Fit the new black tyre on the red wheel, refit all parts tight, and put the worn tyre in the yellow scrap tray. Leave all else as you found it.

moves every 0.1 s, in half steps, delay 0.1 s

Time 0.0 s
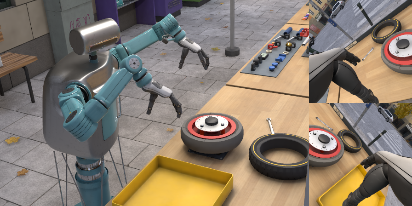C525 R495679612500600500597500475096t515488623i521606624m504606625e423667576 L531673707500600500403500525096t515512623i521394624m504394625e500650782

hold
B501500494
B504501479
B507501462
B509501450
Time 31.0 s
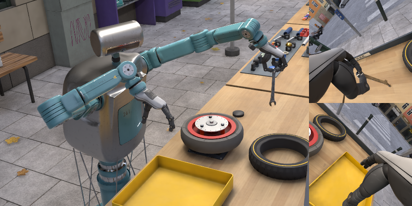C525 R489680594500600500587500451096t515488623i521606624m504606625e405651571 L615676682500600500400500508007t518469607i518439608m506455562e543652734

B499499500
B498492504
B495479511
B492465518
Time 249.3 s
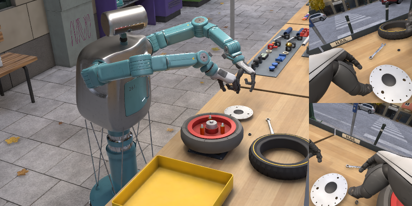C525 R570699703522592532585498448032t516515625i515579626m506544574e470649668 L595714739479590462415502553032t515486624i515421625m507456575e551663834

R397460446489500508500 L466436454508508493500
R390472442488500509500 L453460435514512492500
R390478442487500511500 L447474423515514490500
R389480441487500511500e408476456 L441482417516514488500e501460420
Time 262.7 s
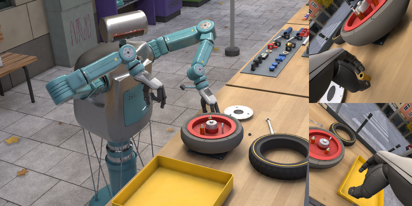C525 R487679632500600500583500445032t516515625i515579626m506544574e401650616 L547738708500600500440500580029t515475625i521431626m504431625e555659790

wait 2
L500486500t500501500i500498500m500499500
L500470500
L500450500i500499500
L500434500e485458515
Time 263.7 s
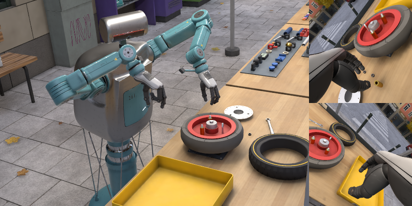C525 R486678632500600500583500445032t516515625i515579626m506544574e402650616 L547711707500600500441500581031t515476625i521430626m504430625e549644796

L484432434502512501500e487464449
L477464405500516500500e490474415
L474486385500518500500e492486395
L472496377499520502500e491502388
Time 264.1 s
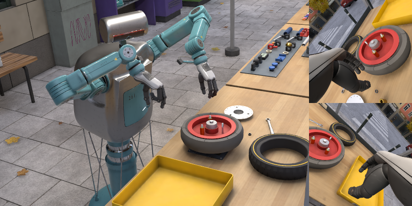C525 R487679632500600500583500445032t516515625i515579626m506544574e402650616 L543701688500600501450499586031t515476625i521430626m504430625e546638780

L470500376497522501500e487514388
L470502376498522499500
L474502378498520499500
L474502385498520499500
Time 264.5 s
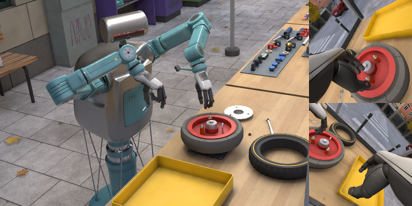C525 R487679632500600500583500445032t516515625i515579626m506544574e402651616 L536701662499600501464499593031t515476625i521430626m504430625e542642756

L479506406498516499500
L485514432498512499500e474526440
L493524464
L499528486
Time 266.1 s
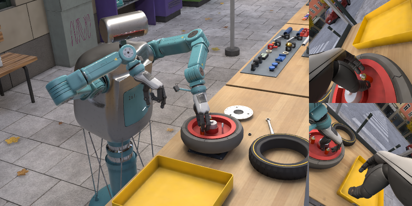C525 R487679632500600500583500445032t516515625i515579626m506544574e402651616 L533718647500600500473500596031t515476625i521430626m504430625e539655741

hold
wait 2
Lt500493500i500506500m500505500
hold
Lt500494500i500506500m500505500
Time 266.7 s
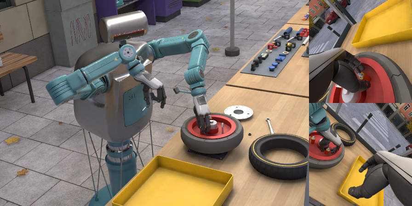C525 R487679632500600500583500445032t516515625i515579626m506544574e402651616 L533718647500600500473500596026t515473625i521433626m504432625e539655740

Lt500495500i500506500m500505500
Lt500495500i500506500m500505500
Lt500494500i500506500m500505500
Lt500500499i500507500m500505500
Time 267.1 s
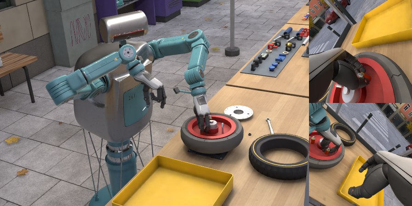C525 R487679632500600500583500445032t516515625i515579626m506544574e402651616 L533718647500600500473500596013t515468625i521440626m504439625e539655741

L500500500t500500499i500501499m500505500
Lt501493498i500504498m500501499
Lt501487497i500505498m500500499
Lt501485496i500507498
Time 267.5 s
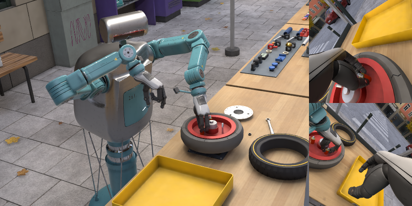C525 R487679632500600500583500445032t516515625i515579626m506544574e402651616 L533718647500600500473500596012t515468625i521442626m504441626e539655741

Lt501489497i499507498m500502499
Lm500503499
hold
hold
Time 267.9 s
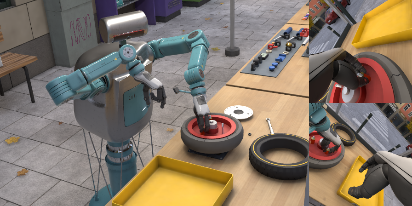C525 R487679632500600500583500445032t516515625i515579626m506544574e402651616 L533718647500600500473500596011t515467625i521442626m504440625e539655741

L500484500
L500468500e494478503
L500448500
L500436500t501489497
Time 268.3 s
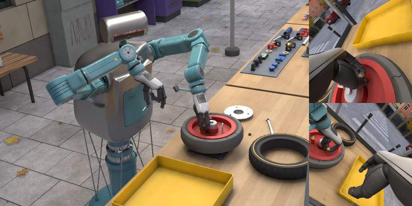C525 R487678632500600500583500445032t516515625i515579626m506544574e401650616 L533714647500600500473500596011t515467625i521442626m504440625e538652741

L502432501m500503498
L507436504t501488497i500508497m500504498
L527456517500494500500t502487496
L548478533500488500500i499509497
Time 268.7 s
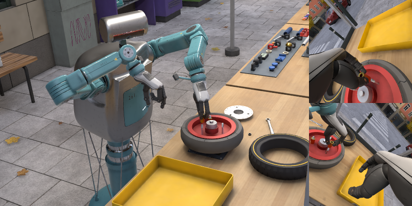C525 R486679632500600500583500445032t516515625i515579626m506544574e401650616 L534700647500600500472500596010t515466625i522442626m504440625e538648744

L574494552500482500500e527488551
L594500566500476500500e530488565
L604500571500474500500t501489497i499507497e530494565
L606498572500474500500t501491498i500506498e529500564
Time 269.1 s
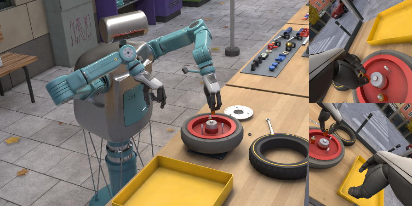C525 R487678632500600500583500445032t516515625i515579626m506544574e402651616 L551699659500600500458500591010t515466625i521442626m504440625e544646756

L607500575502474501500e525504557
L607500575500474500500m501503499e523506554
L608502573500474500500e517506553
L606502572500474500500
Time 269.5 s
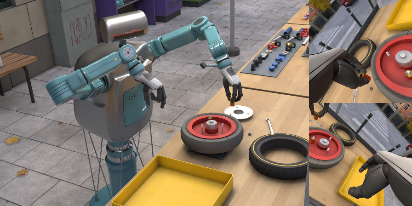C525 R487678632500600500583500445032t516515625i515579626m506544574e401650616 L574699675500600499442500581010t515466625i522442626m504440625e549647768

L596506567501476498500
L583514557501478498500
L557544538500486500500
L531576519500492500500
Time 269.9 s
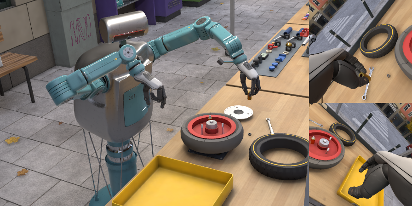C525 R486678632500600500583500445032t516515625i515579626m506544574e402651616 L593701688500600500429500570010t515466625i522442626m505440625e552651775

L512604507e513538498
L502616501e510540494
L498610499e509540489
L498594499t501489497i499507498m500504498
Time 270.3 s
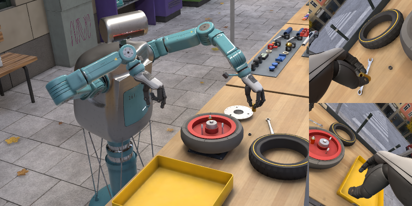C525 R486678632500600500583500445032t516515625i515579626m506544574e402650616 L596724690500600500427500569010t515466625i522442626m505440625e555660773

L500566500
L500542500t502489497
L500526500
L498518499
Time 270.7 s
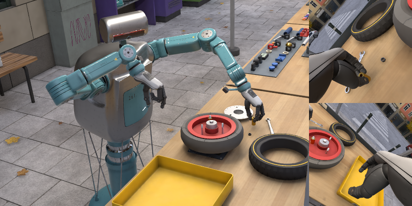C525 R487678632500600500583500445032t516515625i515579626m506544574e402651616 L596737690500600500427500569010t515466625i522442626m504440625e556665772

L500510500
hold
hold
L500500500
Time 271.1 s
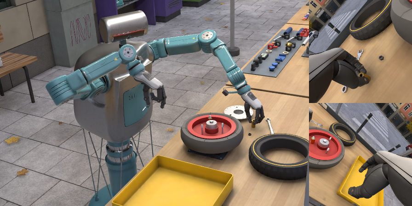C525 R486679632500600500583500445032t516515625i515579626m506544574e402650616 L596738690500600499427500569010t515466625i522442626m504440625e556666772

Lt501492498i499505499m500503499
Lt500497499i500502499m500501499
Lt500501500i500499500m500499500
Lt500501500m500499500
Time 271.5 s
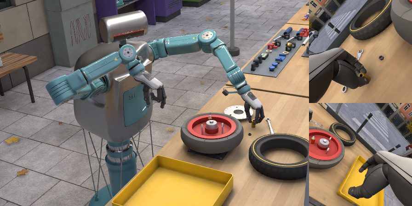C525 R487679632500600500583500445032t516515625i515579626m506544574e402651616 L596738690500600500427500569012t515467625i522441626m504439625e556666772

Lt500502500i500498500m500498500
Lt500502500i500497500m500497500
Lt500506500i500493500m500494500
Lt500508499i500490499m500491500
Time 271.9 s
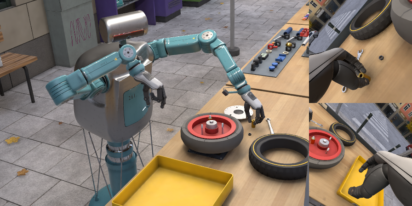C525 R487679632500600500583500445032t516515625i515579626m506544574e402651616 L596738690500600500427500569019t515470625i522438626m504436625e556666772

Lt500506499i500493499m500494500
Lm500498500
hold
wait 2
Li499500500
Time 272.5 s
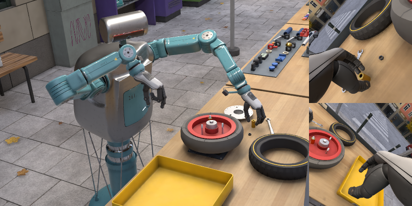C525 R487679632500600500583500445032t516515625i515579626m506544574e402651616 L596738689500600500427500569030t514476624i521431625m504431625e556666772

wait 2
L500488500i500499500m500499500
L500472500
L500454500
L500438500e494466506
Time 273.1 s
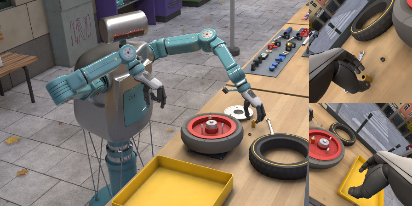C525 R487679632500600500583500445032t516515625i515579626m506544574e402651616 L596733689500600499427500569031t514476624i521430625m504430625e555664773

L500416500
L498396499
L490392497
L478398490e484450496
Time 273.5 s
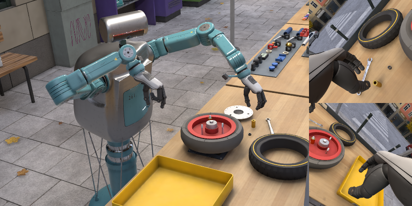C525 R487679632500600500583500445032t516515625i515579626m506544574e401650616 L595713689500600499427500569031t514476624i521430625m504430625e554655775

L449426476
L423454462502498501500
L404478454
L394492448500498500500e476466461
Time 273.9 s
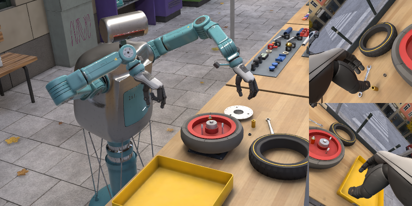C525 R487679632500600500583500445032t516515625i515579626m506544574e402651616 L580701682500600500427500568031t514476624i521430625m504430625e549646771

L389500448500498500500e472468455
L389500448500498500500e469472449
L393502450500498500500e468478446
L401502452e466482445
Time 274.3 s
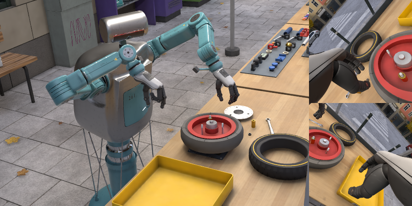C525 R487679632500600500583500445032t516515625i515579626m506544574e402651616 L557701671500600500426500567031t514476624i521430625m504430625e543640760

L420506463499498502500e471488454
L442514473
L469522485
L489526494
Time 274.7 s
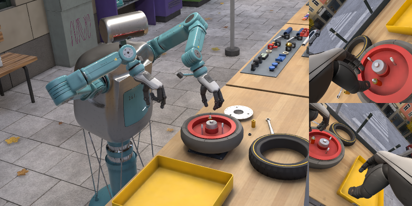C525 R487679631500600500583500445032t516515625i515579626m506544574e402651616 L544704665500600500425500566031t514476624i521430625m504430625e538638753

L500518500
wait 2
L500500500
L500502500
L500514500
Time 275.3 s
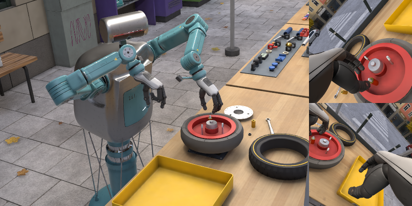C525 R487679632500600500583500445032t516515625i515579626m506544574e402651616 L544706665500600500425500566031t514476624i521430625m504430625e539640752

L498528499
L498542499
L500548500
L500542500e513528493
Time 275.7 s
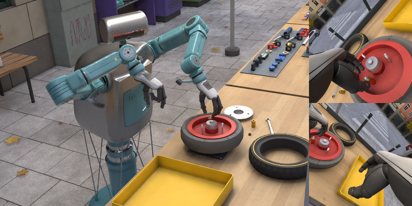C525 R487679632500600500583500445032t516515625i515579626m506544574e402651616 L543713665500600500425500566031t514476624i521430625m504430625e540643750

L500532500e514528496
L498518499e508518498
L498508499i501499501
hold
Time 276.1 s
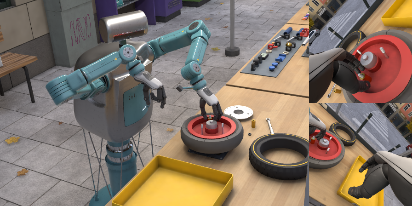C525 R486679632500600500583500445032t516515625i515579626m506544574e402651616 L544718665500600499425501566031t514476624i521431625m504430625e542647750

Li501498501
Lt501498500i500501501m500503500
Lt501496500i500504500m500505500
Li500504500m500505500
Lt500496500i500506500m500505500
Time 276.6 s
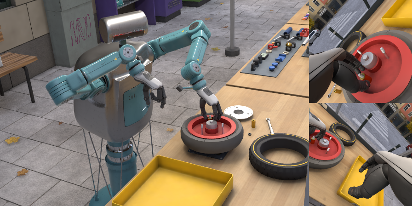C525 R486679632500600500583500445032t516515625i515579626m506544574e402651616 L544718665500600499425501566026t515474624i521432625m504433625e542647750

Lt500497500m500505500
Lt500497500i501506500m500505500
Lt500496500i501507499m500505500
Li500507499m500505500
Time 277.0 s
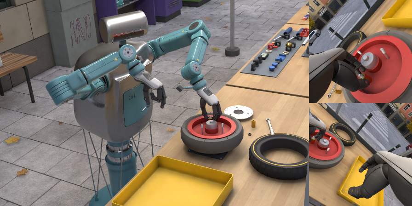C525 R486679632500600500583500445032t516515625i515579626m506544574e402651616 L544717665500600499425501566017t515470624i521436626m504439625e542647750

Lt500496500i500506500m500505500
Lt500499500i500501500m500500499
Lt500495498i500502499m500500499
Lt501491497i500504498m500502498
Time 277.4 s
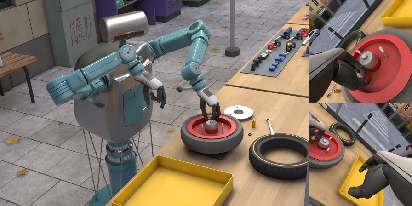C525 R487679632500600500583500445032t516515625i515579626m506544574e402651616 L543718665500600499425500566012t515469625i521441626m504441625e542647750

Lt501490497i500505498
Li500506498m500504499
hold
hold
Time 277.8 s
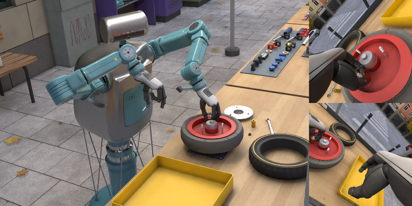C525 R487678632500600500583500445032t516515625i515579626m506544574e402651616 L543718665500600500425500566011t515467624i521442625m504442625e542647750

L501486498
L501470498
L500450500501500498500
L500438500t500494499i499503499m501502499
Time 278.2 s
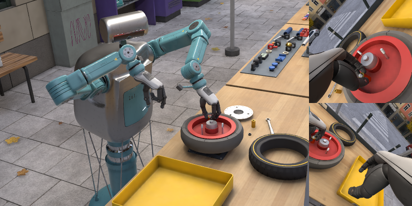C525 R487679631500600500583500445032t516515625i515579626m506544574e402651616 L543715665500600500425500566010t515467624i521442625m504442625e541645751

L502430501m501503499
L505434503t501492498i499504499e491472516
L520452513500504500500t501491497i500505498e502480526
L541474525500508500500t501490497m500504498e517496539
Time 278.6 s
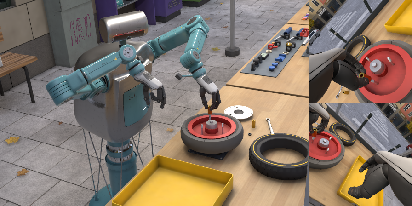C525 R486678632500600500583500445032t516515625i515579626m506544574e402650616 L544701666500600500425500567011t515468624i521441625m504442626e540640755

L570492543500512500500t500491497i500506498e532510559
L592500557500514500500e540522572
L603500566500516500500e539526579
L603502566500516500500e532528575
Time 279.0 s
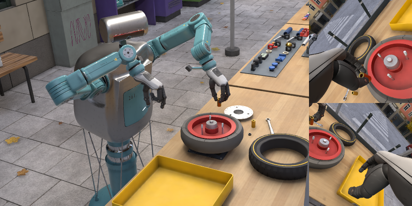C525 R487679632500600500583500445032t516515625i515579626m506544574e401651616 L560699676500600500432500573010t515467624i521442625m504442625e548643769

L591510559500514500500
L575524546500512500500
L548552529500508500500
L524584515501504498500
